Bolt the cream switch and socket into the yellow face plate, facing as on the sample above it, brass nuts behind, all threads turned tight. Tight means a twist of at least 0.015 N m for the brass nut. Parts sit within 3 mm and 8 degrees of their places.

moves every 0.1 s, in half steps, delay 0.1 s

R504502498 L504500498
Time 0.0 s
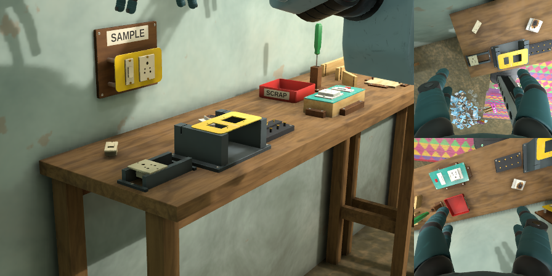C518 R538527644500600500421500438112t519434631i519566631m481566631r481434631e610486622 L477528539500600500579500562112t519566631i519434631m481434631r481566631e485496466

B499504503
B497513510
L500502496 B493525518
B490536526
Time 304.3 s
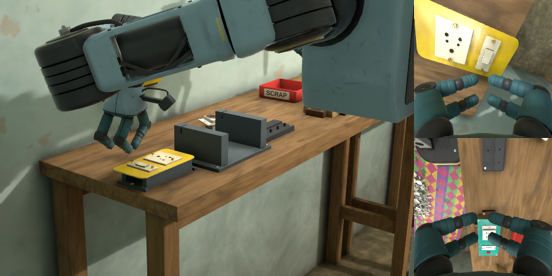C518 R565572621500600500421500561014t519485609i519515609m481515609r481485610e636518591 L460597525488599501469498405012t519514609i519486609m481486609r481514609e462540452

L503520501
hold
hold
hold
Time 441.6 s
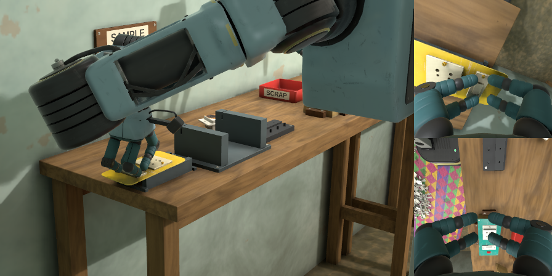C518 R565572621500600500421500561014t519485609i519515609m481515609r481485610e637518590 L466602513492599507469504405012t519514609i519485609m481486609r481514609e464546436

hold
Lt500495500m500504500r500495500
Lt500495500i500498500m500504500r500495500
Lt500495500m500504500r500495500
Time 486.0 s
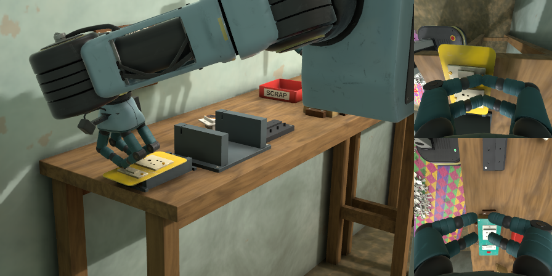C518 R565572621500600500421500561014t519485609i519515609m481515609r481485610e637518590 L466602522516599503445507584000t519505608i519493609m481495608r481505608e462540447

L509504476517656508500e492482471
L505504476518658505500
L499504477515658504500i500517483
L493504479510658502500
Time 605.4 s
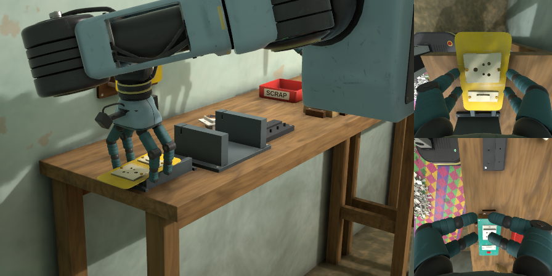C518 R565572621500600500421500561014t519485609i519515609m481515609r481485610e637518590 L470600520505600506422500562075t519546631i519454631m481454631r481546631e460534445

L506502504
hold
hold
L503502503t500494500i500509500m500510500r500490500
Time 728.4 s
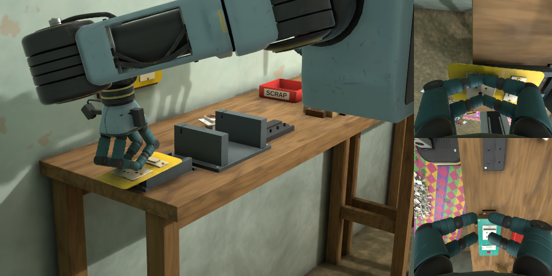C518 R565572621500600500421500561014t519485609i519515609m481515609r481485610e637518590 L465602515512599498573493568000t519506609i519494608m481495609r481505608e460535444

L499504498501544502500
hold
hold
hold
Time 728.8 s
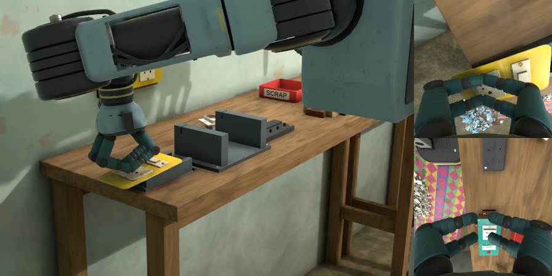C518 R565572621500600500421500561014t519485609i519515609m481515609r481485610e637518590 L464602515509599496588494546000t519506609i519494608m481495609r481505608e460535445

hold
L504502498t500494495i500509493m500509493r500491493
L501500497t500499500i500499500m500499500r500499500
L504496498497486499500t500502500i500498500m500498500r500502500
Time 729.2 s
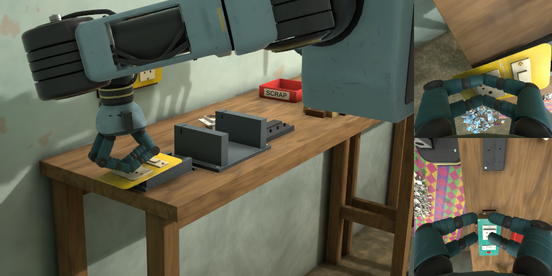C518 R565572621500600500421500561014t519485609i519515609m481515609r481485610e637518590 L464602514509599496589493546000t519506609i519493609m481494609r481506609e460535444

L504490500497472499500t500507500i500493500m500493500r500506500
L505490502499474498500t500508500m500493499r500508499
Li500495500r500507500
L503498501500492500500m500496500
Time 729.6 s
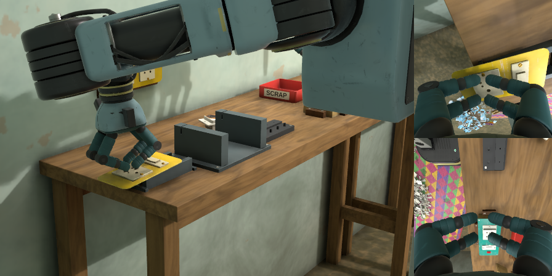C518 R565572621500600500421500561014t519485609i519515609m481515609r481485610e637518590 L464600514511599496583493556009t519513609i519487609m481488609r481512609e460534444

hold
Lt500501500
hold
L503502503500494500500
L508502508498456496500e498496481
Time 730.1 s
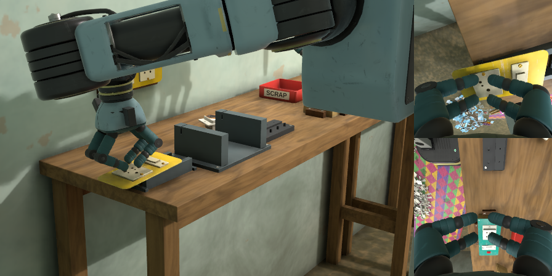C518 R565572621500600500421500561014t519485609i519515609m481515609r481485610e637518590 L464600514511599497581493558012t519514609i519486609m481486609r481514609e460534444

L512502512496412495500
L514500518495378493500
L513500520494362492500
L510500522494356492500
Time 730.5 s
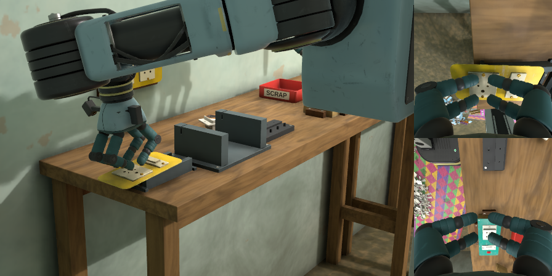C518 R565572621500600500421500561014t519485609i519515609m481515609r481485610e637518590 L465600516514599501546493588012t519514609i519486609m481486609r481514609e460535443

L504500524493354490500
L500500524494354492500
L495500524494354492500
L492500521494354492500
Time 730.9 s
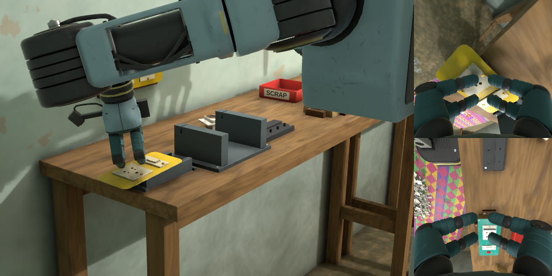C518 R565572621500600500421500561014t519485609i519515609m481515609r481485610e637518590 L465600521514598510458496591012t519514609i519486609m481486609r481514609e460537442

L488500518494352492500
L484500514494352492500e500500474
L482502510494352492500
L480502504494354492500
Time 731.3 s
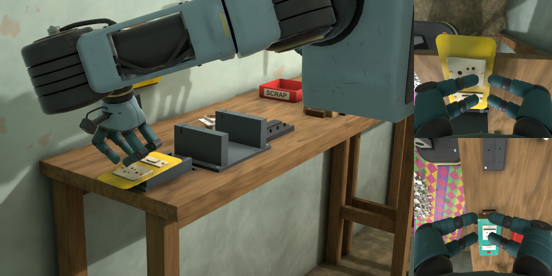C518 R565572621500600500421500561014t519485609i519515609m481515609r481485610e637518590 L463600523507598516405502532012t519514609i519486609m481486609r481514609e460537441

L479502503494354492500
L480502498494354492500
L482502493494352492500
L484502488494352492500
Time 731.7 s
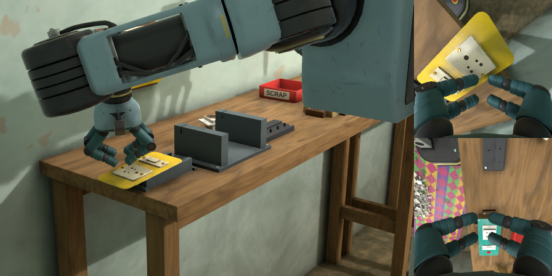C518 R565572621500600500421500561014t519485609i519515609m481515609r481485610e637519590 L459600523499599515412506453012t519514609i519486609m481486609r481514609e461539441

L487504486494358492500
L493508488495388493500
L496514491496422495500
L500512496497456499500
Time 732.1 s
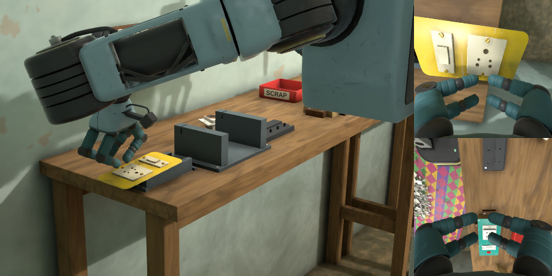C518 R565572621500600500421500561014t519485609i519515609m481515609r481485610e637519590 L457601520494599510461507408012t519514609i519486609m481486609r481514609e462541442

hold
L503504501500492500500
hold
hold
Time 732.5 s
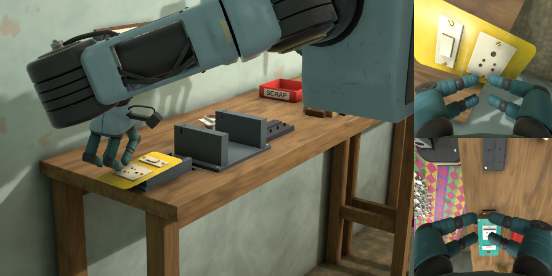C518 R565572621500600500421500561014t519485609i519515609m481515609r481485610e637519590 L456602520494599509469507405012t519514609i519486609m481486609r481514609e462542442

hold
Lt500495500i500505500m500505500r500495500
hold
L505502502t500495500r500495500
Lt500495500i500505500m500505500r500495500
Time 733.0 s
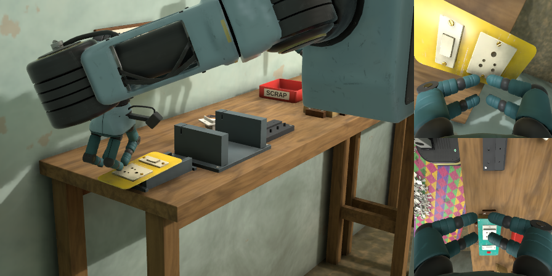C518 R565572621500600500421500561014t519485609i519515609m481515609r481485610e637519590 L456602520494599509469507405003t519510609i519491609m481490609r481510609e462542442

Lt500495500i500505500m500505500r500495500
Lm500505500r500495500
Lt500498499i500504498m500504498r500496498
L503502501t500498498m500503497r500496497
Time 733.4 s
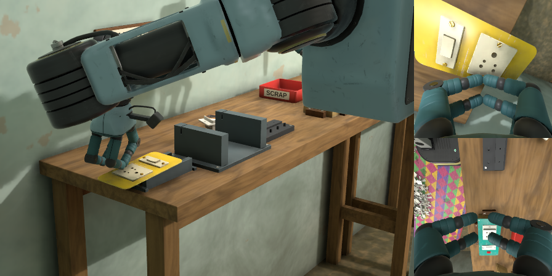C518 R565572621500600500421500561014t519485609i519515609m481515609r481485610e637519590 L457602520494599509469507405000t519506609i519493609m481493610r481507610e462542442

Lt500497498i500505497m500505496r500495496
Lt500496498i500506496r500494496
Lt500496497m500506496r500494496
hold
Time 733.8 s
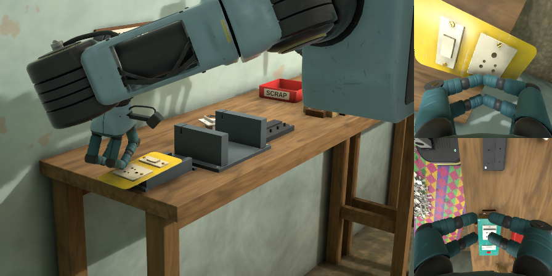C518 R565572621500600500421500561014t519485609i519515609m481515609r481485610e637519590 L457602520494599509469507405000t519506609i519494609m481494609r481505609e462542442

Lt500495497i500507495m500507495r500493495
Lt500495496i500508494
Lm500508494r500492494
Lt500494496i500509494
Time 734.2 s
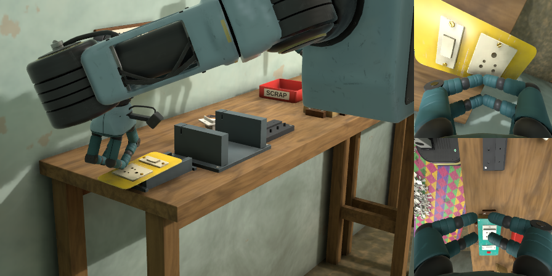C518 R565572621500600500421500561014t519485609i519515609m481515609r481485610e637519590 L457602520494599509469507405000t519506609i519494609m481494609r481505609e462542442

Lt500494495i500510493m500509493r500491493
Lt500493495i500510492
Li500511492m500510492r500490492
L503502503i500511491
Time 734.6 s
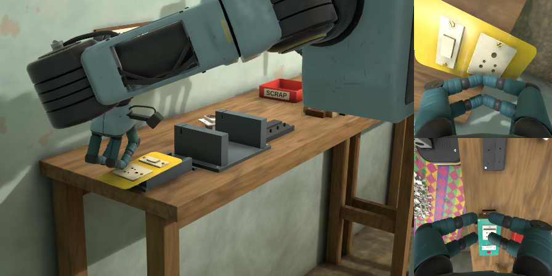C518 R565572621500600500421500561014t519485609i519515609m481515609r481485610e637519590 L457602520494599509469507405000t519506609i519494609m481495608r481505609e462542442

Lt500492494i500512490m500511491r500489491
L504502505
Lt500492493i500513489m500512490r500488490
Lt500491493r500488489
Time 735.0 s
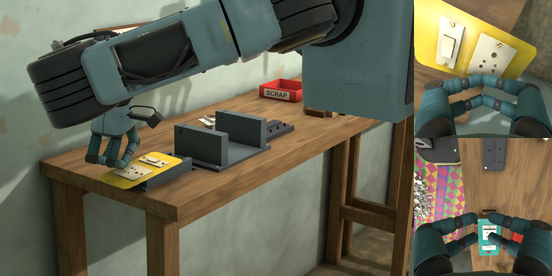C518 R565572621500600500421500561014t519485609i519515609m481515609r481485610e637519590 L457602520494599509469507405000t519506609i519494609m481495608r481505609e462542442

hold
Li500514487m500513488r500487488
hold
Lt500490491i500515486m500514487r500486487
hold
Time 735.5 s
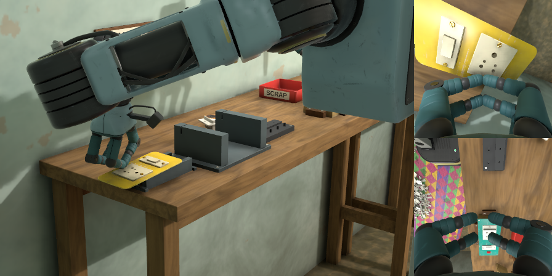C518 R565572621500600500421500561014t519485609i519515609m481515609r481485610e637519590 L457602520494599509469507405000t519506609i519494609m481495608r481505608e462542442

L507502506501526502500t500489491i500516485m500515487r500485486e497492477
L510502513504572505500e494484476
L515502520505614507500i500517484m500515486r500484485
L520502520506640508500
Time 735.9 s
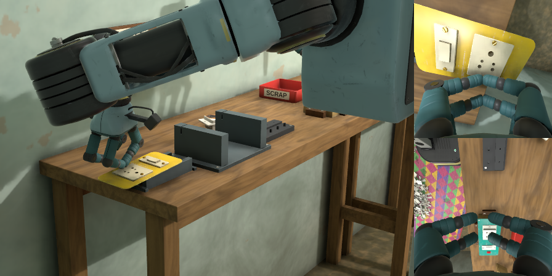C518 R565572621500600500421500561014t519485609i519515609m481515609r481485610e637518590 L457602522495599512442507419000t519506608i519494609m481495608r481505608e461540442

L525500517507652510500
L528502514508656509500
L530502509508658509500
L529502502508658508500
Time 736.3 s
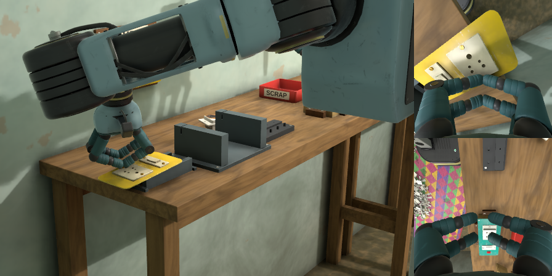C518 R565572621500600500421500561014t519485609i519515609m481515609r481485610e637518590 L461601524503599517401505489000t519506609i519494609m481495608r481505608e461539442

L530502498508658509500
L527502492508658509500
L526502489508658509500
L521504484508658508500
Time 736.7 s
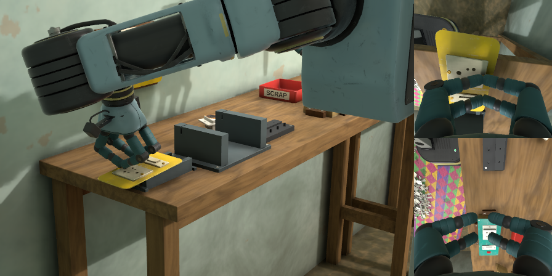C518 R565572621500600500421500561014t519485609i519515609m481515609r481485610e637518590 L465601522513598513436498577000t519506609i519494609m481495608r481505608e460538442

L516504482506658508500
L511504480506658508500e495484489
L506504480506658508500
L500504480508658508500
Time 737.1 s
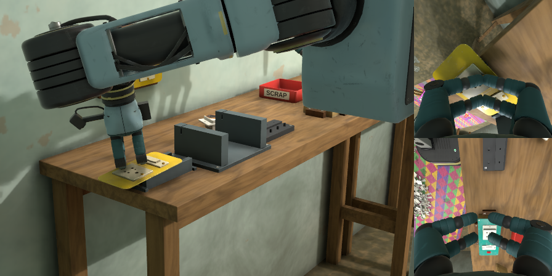C518 R565572621500600500421500561014t519485609i519515609m481515609r481485610e637519590 L466602518515599505506494600000t519506609i519494609m481495608r481505608e460536444

L496504480508660508500
L490504482506660508500
L491504489505634507500
L495504493502586505500
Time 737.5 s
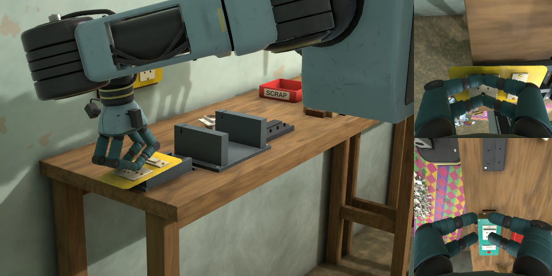C518 R565572621500600500421500561014t519485609i519515609m481515609r481485610e637519590 L464602515511599496583493556000t519506609i519494609m481495608r481505608e460534445

L499504498501544502500
hold
L505502502
hold
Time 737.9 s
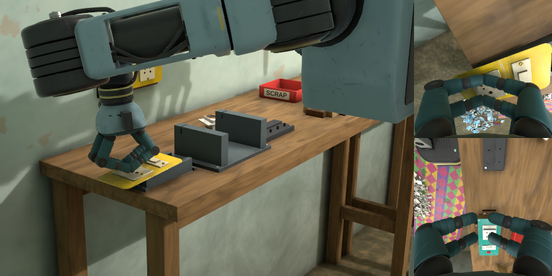C518 R565572621500600500421500561014t519485609i519515609m481515609r481485610e637519590 L464602514510599496589493546000t519506609i519494609m481495608r481505608e460534445

hold
L504502500t500494495i500509493m500508493r500491493
L502500499500498500500t500500499i500501500m500499500r500499500
L504496498500486500500t500502500i500498500m500498500r500502500
L504490500499474498500t500505500i500495500m500496500r500504500
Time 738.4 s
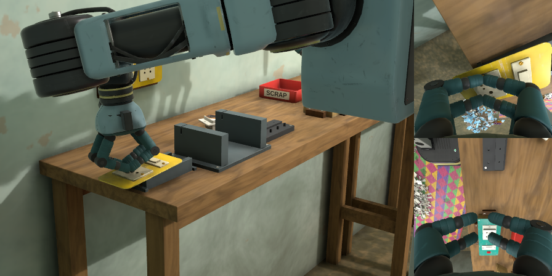C518 R565572621500600500421500561014t519485609i519515609m481515609r481485610e637519590 L464602514510599496588493547000t519507609i519494609m481493609r481506609e460534444

L504492500497474499500t500507500i500492500m500494500r500508500
Lt500506500m500494500
hold
Lr500503500
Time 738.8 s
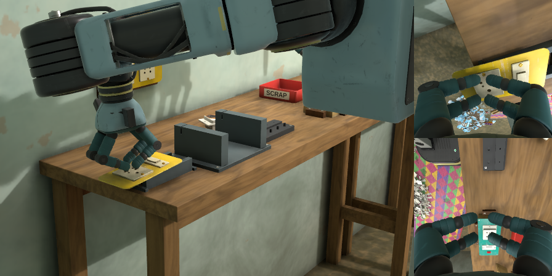C518 R565572621500600500421500561014t519485609i519515609m481515609r481485610e637519590 L464601514511599496582493557011t519514609i519486609m481487609r481513609e459533444

hold
L503500501
L503500503500492500500
L510500507499454498500
L515500513498412495500
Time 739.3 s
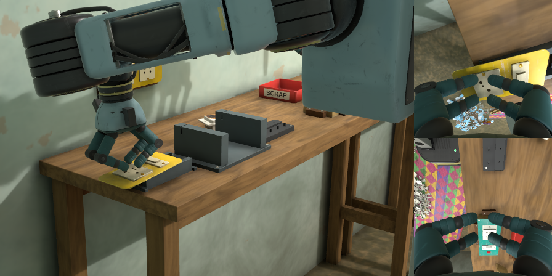C518 R565572621500600500421500561014t519485609i519515609m481515609r481485610e637519590 L464600514511599496580493559012t519514609i519486609m481486609r481514609e459534444

L515500520497378493500
L514498522494362492500e501504471
L509498525494356492500
L506500524493354490500
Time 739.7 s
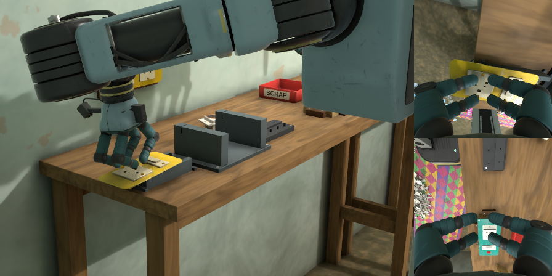C518 R565572621500600500421500561014t519485609i519515609m481515609r481485610e637518590 L466600517515599503528493596012t519514609i519486609m481486609r481514609e460535443

L500500524493354490500
L494500522493354490500
L491500519494354492500
L488502518494352492500
